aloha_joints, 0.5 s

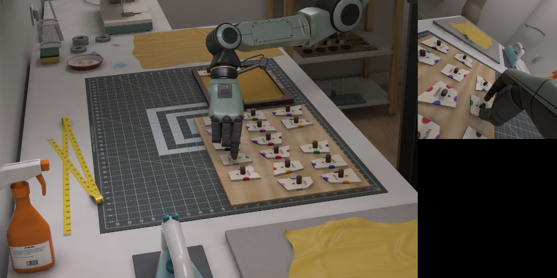R joints 16 37 57 33 -76 -63, 748 -67 46, 0 0 -100, 71 70 0, 10, tips 19 36 149, 21 77 150, 8 52 90, -13 49 80. Torso joints 779. Base. Camera 1790 1010 795, -60 -67 -44, -73 68 -5
[0.274, 0.643, 0.991, 0.570, -1.321, -1.107, 0.08, 0.019, 0.036, 0.149, 0.021, 0.077, 0.150, 0.008, 0.052, 0.090, -0.013, 0.049, 0.080, 0.779, 0.000, 0.000, 0.000]

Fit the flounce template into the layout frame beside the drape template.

[0.275, 0.645, 0.962, 0.574, -1.297, -1.123, 0.04, 0.019, 0.038, 0.149, 0.021, 0.075, 0.151, 0.008, 0.052, 0.090, -0.013, 0.048, 0.080, 0.779, 0.000, 0.000, 0.000]
